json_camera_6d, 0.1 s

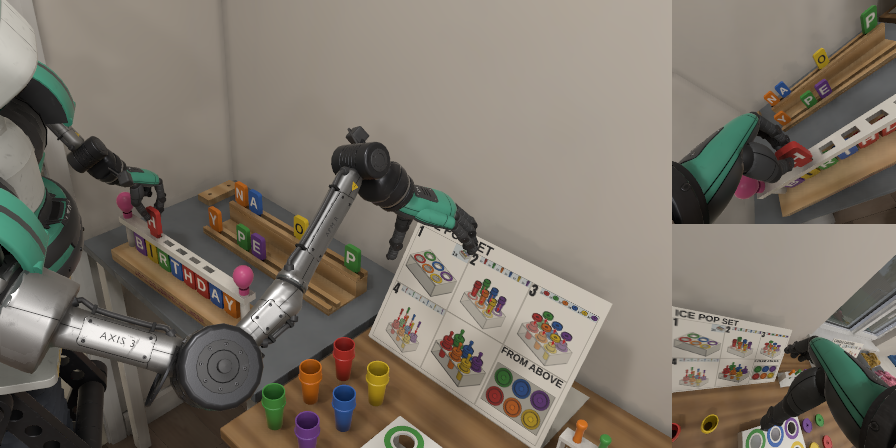R 145 34 1046, 7 76 65, 97 -19 12, 96, tips 15 -12 123, 21 106 124, 4 106 125, -13 107 122, -28 104 102. L -424 -25 1534, 2 81 59, -68 44 -59, 7, tips 15 -36 124, 23 -57 126, 6 -57 126, -10 -43 55, -22 -42 51. Base. Camera 993, 2 -84 -54
{"right": {"position": [0.145, 0.034, 1.046], "rotation": [-0.216, -0.625, 0.750, 0.974, -0.194, 0.119], "gripper": 0.096, "thumb": [0.015, -0.012, 0.123], "index": [0.021, 0.106, 0.124], "middle": [0.004, 0.106, 0.125], "ring": [-0.013, 0.107, 0.122], "little": [-0.028, 0.104, 0.102]}, "left": {"position": [-0.424, -0.025, 1.534], "rotation": [0.735, 0.390, -0.554, -0.678, 0.442, -0.587], "gripper": 0.007, "thumb": [0.015, -0.036, 0.124], "index": [0.023, -0.057, 0.126], "middle": [0.006, -0.057, 0.126], "ring": [-0.010, -0.043, 0.055], "little": [-0.022, -0.042, 0.051]}, "base": [0.000, 0.000, 0.000]}

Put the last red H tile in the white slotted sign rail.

{"right": {"position": [0.145, 0.034, 1.046], "rotation": [-0.216, -0.625, 0.750, 0.974, -0.193, 0.119], "gripper": 0.096, "thumb": [0.015, -0.012, 0.123], "index": [0.021, 0.106, 0.124], "middle": [0.004, 0.106, 0.125], "ring": [-0.013, 0.107, 0.122], "little": [-0.028, 0.104, 0.102]}, "left": {"position": [-0.424, -0.022, 1.536], "rotation": [0.735, 0.390, -0.554, -0.678, 0.443, -0.587], "gripper": 0.000, "thumb": [0.015, -0.052, 0.118], "index": [0.022, -0.049, 0.123], "middle": [0.006, -0.049, 0.122], "ring": [-0.010, -0.043, 0.055], "little": [-0.021, -0.041, 0.051]}, "base": [0.000, 0.000, 0.000]}
